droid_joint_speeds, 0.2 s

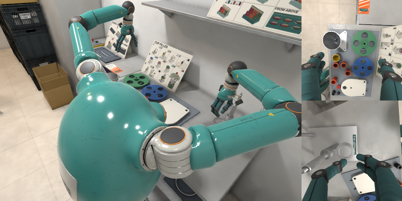R joints 99 55 -80 94 -78 87 75, 479 -149 202, -1 0 -100, -96 28 1, 22, tips 0 -20 145, 12 19 147, -12 19 147. L joints 120 99 -102 85 -77 102 7, 395 538 334, -1 12 -99, 100 -1 -1, 126, tips 0 75 145, 12 -74 147, -12 -74 147. Torso joints 487. Base. Camera -203 -383 748, 53 58 -62, 76 -65 4

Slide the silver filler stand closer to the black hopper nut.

[-0.16, 0.01, -0.06, 0.15, -0.14, -0.17, 0.08, 0.82, 0.000, 0.000, 0.000, 0.000, 0.000, 0.000, 0.000, 0.000, 0.000, 0.00, 0.00, 0.00, 0.00, 0.00, 0.00, 0.00, 0.00, 0.000, 0.000, 0.000, 0.000, 0.000, 0.000, 0.000, 0.000, 0.000, 0.000, 0.000, 0.000, 0.00]
